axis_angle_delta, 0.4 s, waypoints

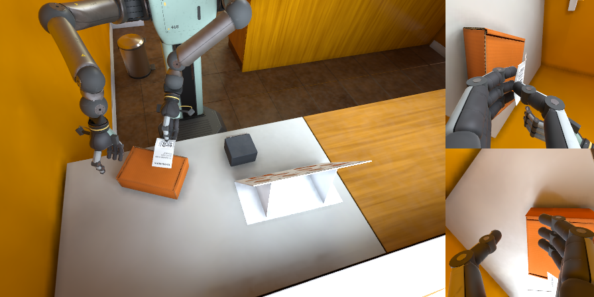R 683 -433 950, 27 -16 -95, -82 48 -31, 59, tips 0 -39 144, 23 38 147, 0 38 146, -23 38 146. L 633 -211 950, 78 -35 -53, 48 -22 85, 0, tips 0 -2 139, 23 -13 147, 0 -13 144, -23 -13 147. Base. Camera 1231 -203 1713, -53 20 -82, 31 95 4

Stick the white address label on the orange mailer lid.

right position: 0.0 0.0 -0.1; rotation: -0.59 0.81 -0.03 0.1; gripper: 5.9; thumb: 0.0 0.0 0.0; index: 0.0 0.0 0.0; middle: 0.0 0.0 0.0; ring: 0.0 0.0 0.0
left position: 0.7 -7.7 -0.1; rotation: -0.07 0.06 -1.00 5.8; thumb: 0.0 -1.4 -0.9; index: 0.0 0.0 0.0; middle: 0.0 2.0 -1.1; ring: 0.0 0.0 0.0
base: 0.0 0.0 0.0
